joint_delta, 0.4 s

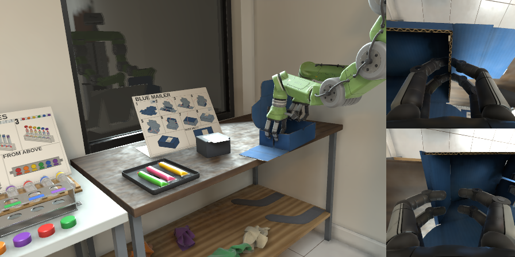R joints 5 10 52 32 51 -112 -63, 591 -173 80, 6 25 -97, -10 96 25, 19, tips 18 -14 123, 18 21 130, -18 21 131, -18 -17 128. L joints -20 12 31 56 32 -111 -29, 570 39 53, 16 1 -99, -9 100 0, 0, tips 17 4 144, 18 -9 145, -18 -7 144, -18 7 144. Torso joints 724. Base. Camera -194 1085 426, 77 -59 -24, -62 -78 -7

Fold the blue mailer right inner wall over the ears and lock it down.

R501502502497502498500514t500486515i500500500m500500500r500494505 L500504501496502494502500t500490494i500516493m500516492r500484492 T497 B500500501
